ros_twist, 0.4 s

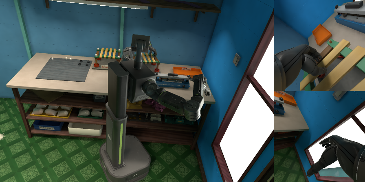R 451 -300 276, 0 0 -100, 100 0 0, 81, tips 13 -10 103, 18 89 104, 3 90 105, -11 90 102, -24 88 86. L 566 553 163, 0 1 -100, -90 43 0, 29, tips 13 -18 105, 18 -60 105, 3 -59 106, -10 -57 102, -24 -55 92. Base. Camera -628 -1109 1184, 43 68 -59, 88 -48 8

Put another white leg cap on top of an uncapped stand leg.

right_twist: {linear: {x: 0.000, y: 0.000, z: 0.000}, angular: {x: 0.00, y: 0.00, z: 0.00}}
right_gripper: {position: 0.081}
right_thumb: {thumb_x: 0.000, thumb_y: 0.000, thumb_z: 0.000}
right_index: {index_x: 0.000, index_y: 0.000, index_z: 0.000}
right_middle: {middle_x: 0.000, middle_y: 0.000, middle_z: 0.000}
right_ring: {ring_x: 0.000, ring_y: 0.000, ring_z: 0.000}
right_little: {little_x: 0.000, little_y: 0.000, little_z: 0.000}
left_twist: {linear: {x: -0.002, y: -0.001, z: 0.054}, angular: {x: 0.00, y: 0.00, z: 0.00}}
left_gripper: {position: 0.043}
left_thumb: {thumb_x: 0.000, thumb_y: 0.004, thumb_z: -0.001}
left_index: {index_x: 0.000, index_y: -0.004, index_z: 0.000}
left_middle: {middle_x: 0.000, middle_y: -0.007, middle_z: -0.001}
left_ring: {ring_x: 0.000, ring_y: -0.009, ring_z: 0.000}
left_little: {little_x: 0.000, little_y: -0.017, little_z: 0.000}
cmd_vel: {linear: {x: 0.000, y: 0.000}, angular: {z: 0.000}}
